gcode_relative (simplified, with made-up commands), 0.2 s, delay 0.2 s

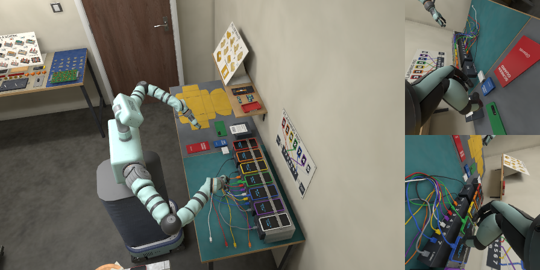R 521 -293 216, 54 -20 -82, 34 94 0, 11, tips 15 23 91, 14 56 92, 6 37 63. L 485 264 148, 50 9 -86, -25 97 -4, 7, tips 15 -25 90, 15 -54 91, 6 -37 62. Base. Camera 196 -1119 1635, 15 65 -75, 97 -26 -3

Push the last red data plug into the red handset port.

T1 G91 G1 X-9.5 Y-25.7 Z-8.4 A-0.5 B-0.1 C-8.0 S12.1
T1 M100 (thumb) 0.1 -1.1 0.0
T2 G91 G1 X0.1 Y-1.3 Z-1.8 A-1.8 B-2.2 C4.1 S7.7
